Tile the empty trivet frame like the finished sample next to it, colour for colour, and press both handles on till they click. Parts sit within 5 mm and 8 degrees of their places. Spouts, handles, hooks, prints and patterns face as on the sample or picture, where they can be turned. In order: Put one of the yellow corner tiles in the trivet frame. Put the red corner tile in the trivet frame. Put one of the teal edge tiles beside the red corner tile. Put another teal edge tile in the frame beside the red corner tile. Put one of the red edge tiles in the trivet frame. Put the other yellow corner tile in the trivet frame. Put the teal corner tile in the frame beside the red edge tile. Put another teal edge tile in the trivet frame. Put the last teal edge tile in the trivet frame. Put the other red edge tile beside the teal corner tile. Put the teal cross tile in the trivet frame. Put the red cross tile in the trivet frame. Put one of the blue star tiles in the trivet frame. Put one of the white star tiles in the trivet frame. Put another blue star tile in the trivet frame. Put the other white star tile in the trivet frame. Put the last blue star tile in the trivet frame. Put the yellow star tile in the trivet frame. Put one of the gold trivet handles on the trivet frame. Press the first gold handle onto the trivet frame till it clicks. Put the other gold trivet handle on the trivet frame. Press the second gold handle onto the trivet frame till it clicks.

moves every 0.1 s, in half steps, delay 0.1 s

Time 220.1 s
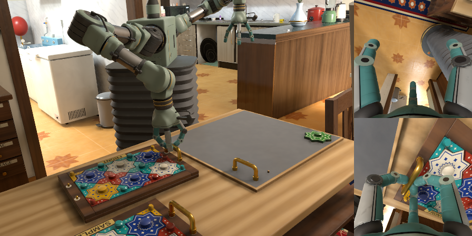C520 R490616485508600505416510446008t500482633i510505631m495505632e429518500 L577555680500600500485500401142t500582647i571459647m429459647e549509743

hold
hold
Rt500505497i500499500m502496497
Rt500502499m501498499
Rt500499500i501500500m499500500
Rt500498500i502501500m498501500
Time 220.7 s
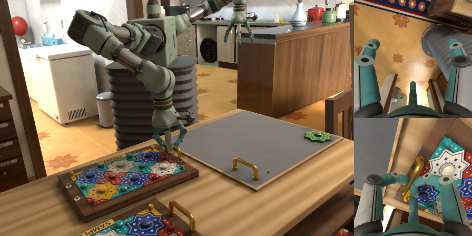C520 R490616485508600505416510446009t500481633i510505631m495506633e429518500 L577555680500600500485500401142t500582647i571459647m429459647e549509743

Rt500497500i503502500m497501500
Rt500496500i504503500m496502500
Rt500492500i508505501m486506500
Rt500496500m488505500
R499496502t500501499i505503501
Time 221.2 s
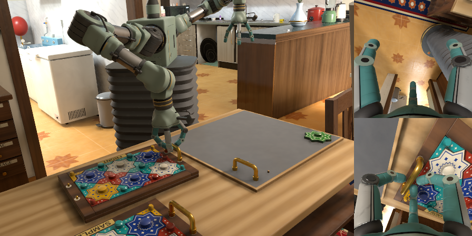C520 R490616485508600505416510446028t500473633i517510631m484510632e429518500 L577555680500600500485500401142t500582647i571459647m429459647e549509743

Rt500504500i503501501
Rt500503500
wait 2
R500496500
R502492501
R502484501497500503500
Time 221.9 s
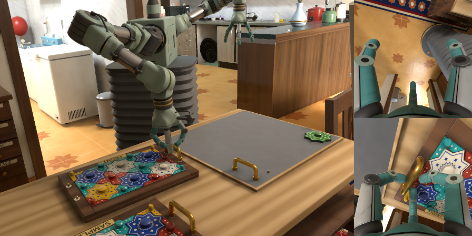C520 R490616485508600505416510446030t500477633i520511632m480512633e429518500 L577555680500600500485500401142t500582647i571459647m429459647e549509743

R501476502496500505500t500504500i497499500m503498500
R501472502493500510500t500505500i496498500m504497500
R503474503493500510500t500505500m504497500
R505482506493500510500t500504500i496498500m504497500
R506490508493500508500t500504500i496498500m504498500
